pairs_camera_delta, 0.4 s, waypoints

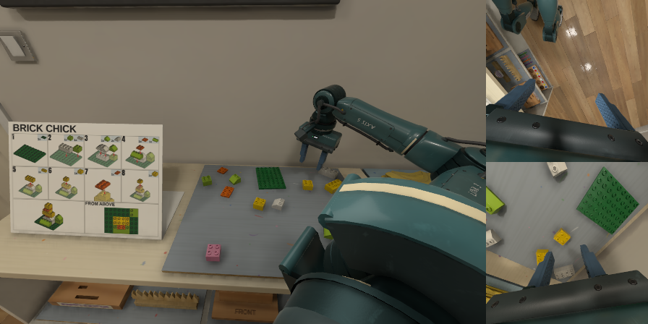R 221 0 617, 1 77 64, -74 -42 52, 48. L -392 223 -41, 0 85 53, -66 40 -64, 110. Base. Head -49 32. Camera 444, 0 -85 -53

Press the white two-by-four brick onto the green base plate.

R: position x=+100 y=-5 z=+100 rotation rx=+1.9 ry=+10.1 rz=+7.7 | L: position x=+0 y=+0 z=+0 | base forward=+0 left=+0 turn_left=+0.0
